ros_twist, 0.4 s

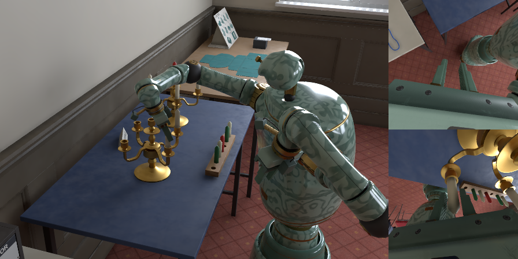R 491 -200 233, -39 -3 -92, 9 -100 -1, 28. L 334 352 383, 14 -41 -90, -94 -34 1, 26. Base. Camera 747 1217 985, -22 -87 -45, -97 23 3

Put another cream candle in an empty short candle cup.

right_twist: {linear: {x: -0.001, y: 0.000, z: 0.039}, angular: {x: 0.00, y: 0.00, z: 0.00}}
right_gripper: {position: 0.038}
left_twist: {linear: {x: 0.000, y: 0.000, z: 0.000}, angular: {x: 0.00, y: 0.00, z: 0.00}}
left_gripper: {position: 0.026}
cmd_vel: {linear: {x: 0.000, y: 0.000}, angular: {z: 0.000}}
